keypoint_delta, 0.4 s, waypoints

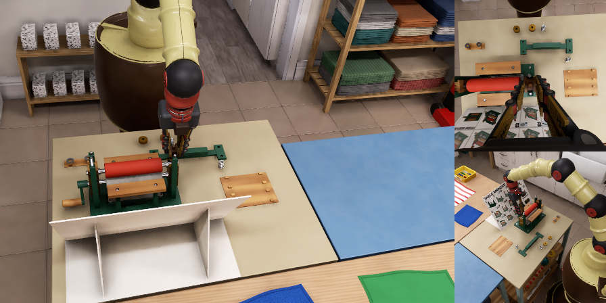R -51 823 898, -7 96 28, 97 0 25, 25. Base. Camera 1017, 7 68 73, 99 -11 0

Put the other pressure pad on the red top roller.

R500505500509500503492500499 B500500500
